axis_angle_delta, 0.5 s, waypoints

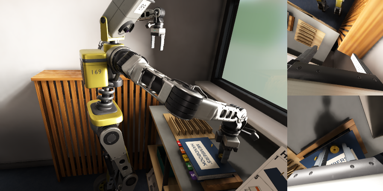R 370 -497 90, 0 0 -100, -58 -82 0, 45. L 374 150 467, 0 0 -100, 0 100 0, 110. Base. Camera -180 -840 590, 39 83 -39, 91 -41 4

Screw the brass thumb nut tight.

right position: 0.0 0.0 0.0; rotation: 0.00 0.00 1.00 30.4; gripper: 0.0
base: 0.0 0.0 0.0
